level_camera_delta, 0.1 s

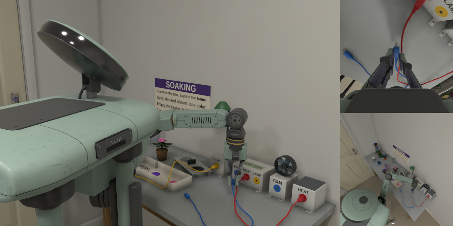R 246 525 1114, 0 100 1, 98 0 -18, 13. Base. Camera 603, 0 23 97, 100 0 0

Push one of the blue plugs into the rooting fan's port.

R535500489501519499487 B500500500
